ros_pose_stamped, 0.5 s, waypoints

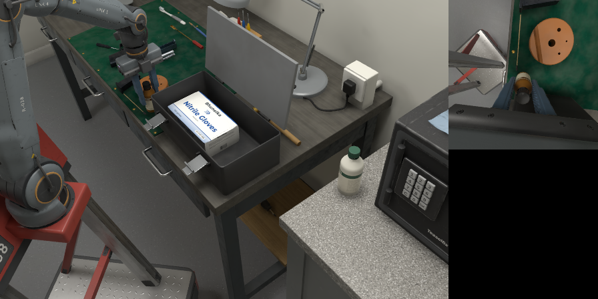R 211 439 71, 0 -1 -100, 71 71 0, 40. Camera 708 -586 948, -18 67 -72, 98 17 -9
pose: {position: {x: 0.2106, y: 0.4386, z: 0.0714}, orientation: {x: 0.383, y: 0.924, z: -0.003, w: 0.001}}
gripper: {position: 0.0396}

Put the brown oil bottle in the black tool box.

pose: {position: {x: 0.2323, y: 0.4261, z: 0.1772}, orientation: {x: 0.383, y: 0.924, z: -0.004, w: 0.001}}
gripper: {position: 0.0357}
